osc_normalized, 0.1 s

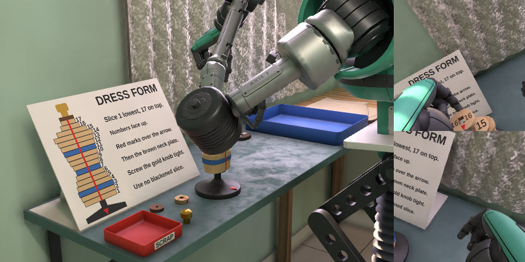R 436 -71 141, -1 39 -92, 100 2 0, 30, tips 15 16 124, 15 78 126, 6 43 74, -10 40 66, -21 39 60. L 412 97 300, 1 -19 -98, -100 -4 0, 18, tips 15 -24 125, 15 -69 126, 6 -44 66, -10 -42 59, -21 -41 53. Camera -295 1054 496, 60 -75 -27, -78 -62 -2

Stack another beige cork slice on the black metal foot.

[0.000, 0.000, 0.000, 0.000, 0.000, 0.000, 0.39, 0.000, 0.000, 0.000, 0.000, 0.000, 0.000, 0.000, 0.000, 0.000, 0.000, 0.000, 0.000, 0.000, 0.000, 0.000, 0.000, -0.003, -0.041, 0.000, 0.000, 0.000, 0.95, 0.000, 0.000, 0.000, 0.000, 0.000, 0.000, 0.000, 0.000, 0.000, 0.000, 0.000, 0.000, 0.000, 0.000, 0.000]
